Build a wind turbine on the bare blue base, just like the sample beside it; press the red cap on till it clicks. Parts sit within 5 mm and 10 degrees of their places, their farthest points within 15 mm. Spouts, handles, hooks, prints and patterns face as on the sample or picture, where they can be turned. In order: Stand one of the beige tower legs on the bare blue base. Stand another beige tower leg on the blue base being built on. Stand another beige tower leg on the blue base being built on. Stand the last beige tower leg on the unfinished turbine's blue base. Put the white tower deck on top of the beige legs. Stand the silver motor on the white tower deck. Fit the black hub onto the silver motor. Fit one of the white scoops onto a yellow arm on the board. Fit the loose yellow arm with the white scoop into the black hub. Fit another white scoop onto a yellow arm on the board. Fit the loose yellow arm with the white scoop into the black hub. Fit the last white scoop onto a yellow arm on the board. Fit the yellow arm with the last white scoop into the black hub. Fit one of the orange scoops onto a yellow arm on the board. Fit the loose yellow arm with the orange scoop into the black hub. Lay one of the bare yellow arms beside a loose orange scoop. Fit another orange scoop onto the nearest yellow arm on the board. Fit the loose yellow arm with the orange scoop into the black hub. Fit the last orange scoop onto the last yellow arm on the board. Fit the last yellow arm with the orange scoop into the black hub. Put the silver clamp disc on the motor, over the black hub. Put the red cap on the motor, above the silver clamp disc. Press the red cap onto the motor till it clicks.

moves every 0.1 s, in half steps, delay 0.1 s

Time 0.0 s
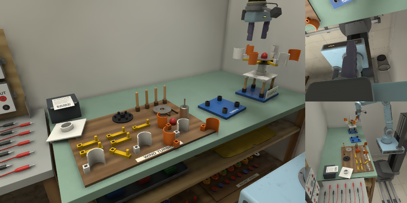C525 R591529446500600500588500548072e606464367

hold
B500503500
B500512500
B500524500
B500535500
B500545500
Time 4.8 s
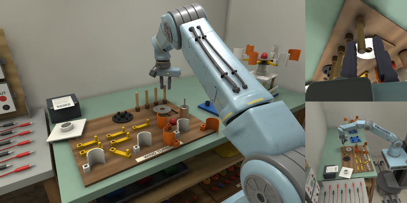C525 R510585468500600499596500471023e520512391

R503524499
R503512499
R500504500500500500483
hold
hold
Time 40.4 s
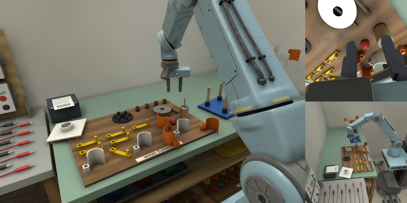C525 R509577439502600501600498495038e522486369

R380512459500494500503
R379514461498494499500
R377514460498494499503
R380514459500494500500
R381512460501492498504
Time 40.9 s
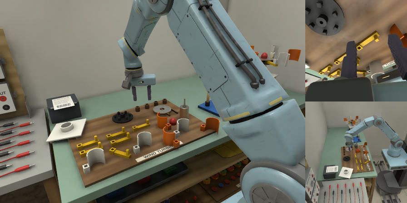C525 R479580429503600500600497500044e509489365

R378514458501492498500
R379514461500494500503
R380514459500494500500
R378514458500494500503
R380514459500494500500
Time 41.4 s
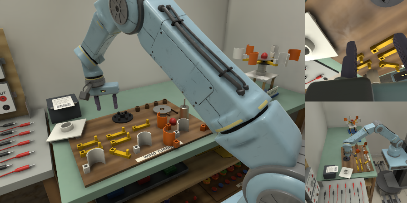C525 R442584416504600501600496507054e489500359

R379514461500494500503
R383514461498494499500
R394512466498494499500
R422510473500496500500
R451506484
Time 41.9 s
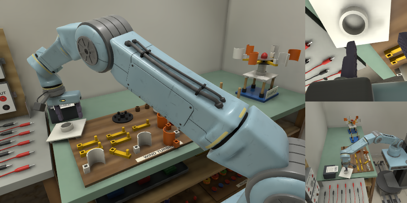C525 R415587406505600500599495513057e475515357

R478502494502498501500
hold
hold
hold
hold
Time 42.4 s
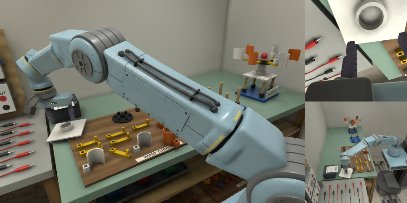C525 R410588405505600501599495514057e471520356

R502500501
R500508507499500497500
R499520516500500496500
R501538522499500494500
R504548524500500493500
R506544518
